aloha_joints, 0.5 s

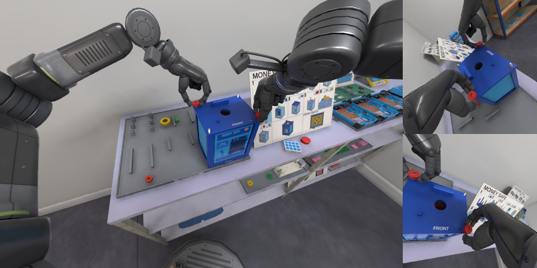R joints 140 31 -108 112 87 -73 78, 487 -78 224, 0 -2 -100, 100 5 0, 25, tips 14 27 124, 23 67 126, 6 67 125, -10 41 60, -22 41 54. L joints 116 44 -87 92 114 -68 -18, 525 120 220, 0 -1 -100, -38 92 -1, 22, tips 14 -28 123, 23 -65 125, 6 -65 124, -10 -42 56, -22 -42 51. Torso joints 189. Base. Head 12 38. Camera 155 18 472, 67 16 -73, 20 -98 -3
[2.024, 0.761, -1.517, 1.601, 1.995, -1.195, -0.314, 0.22, 0.014, -0.028, 0.123, 0.023, -0.065, 0.125, 0.006, -0.065, 0.124, -0.010, -0.042, 0.056, -0.022, -0.042, 0.051, 2.447, 0.549, -1.890, 1.960, 1.521, -1.273, 1.355, 0.26, 0.014, 0.027, 0.124, 0.023, 0.067, 0.126, 0.006, 0.067, 0.125, -0.010, 0.041, 0.060, -0.022, 0.041, 0.054, 0.189, 0.000, 0.000, 0.000, 0.202, 0.663]

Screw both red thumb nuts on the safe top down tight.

[2.392, 0.692, -1.922, 1.880, 1.537, -1.121, 1.020, 0.21, 0.015, -0.030, 0.124, 0.023, -0.065, 0.125, 0.006, -0.065, 0.124, -0.010, -0.042, 0.056, -0.021, -0.042, 0.051, 2.151, 0.734, -1.617, 1.808, 1.861, -1.098, 0.087, 0.27, 0.015, 0.026, 0.124, 0.024, 0.068, 0.126, 0.006, 0.067, 0.125, -0.010, 0.041, 0.063, -0.021, 0.039, 0.058, 0.189, 0.000, 0.000, 0.000, 0.201, 0.663]
